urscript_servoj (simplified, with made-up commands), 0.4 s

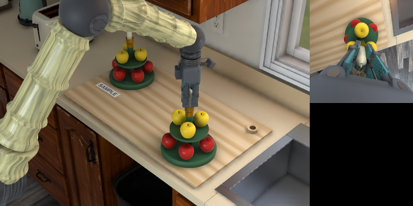R joints 157 19 -8 100 -17 -54 47, 704 -448 1139, 0 0 -100, -79 -61 -1, 17. Torso joints 636. Camera -480 -1105 2112, 67 45 -59, 54 -84 -2
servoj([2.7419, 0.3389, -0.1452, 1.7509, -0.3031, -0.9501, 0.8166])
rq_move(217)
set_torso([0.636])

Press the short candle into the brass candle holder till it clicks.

servoj([2.7412, 0.3392, -0.1447, 1.7480, -0.3008, -0.9542, 0.8148])
rq_move(164)
